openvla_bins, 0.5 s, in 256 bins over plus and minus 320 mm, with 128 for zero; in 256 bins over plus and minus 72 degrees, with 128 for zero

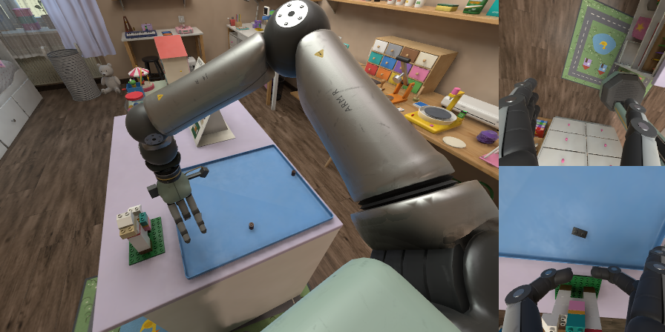R -196 128 601, -1 72 69, 55 58 -60, 23, tips 0 -21 128, 23 99 132, 0 20 130, -23 103 129. L -666 288 192, 0 72 69, 85 -36 38, 126, tips 0 76 145, 23 -74 147, 0 -74 147, -23 -74 147. Base. Head -32 43. Camera 594, 0 -72 -69

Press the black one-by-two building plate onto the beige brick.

139 139 150 128 155 154 48 128 128 128 128 128 128 128 128 128 128 128 128 128 128 128 128 128 128 255 128 128 128 128 128 128 128 128 128 128 128 128 128 128 128 128 128
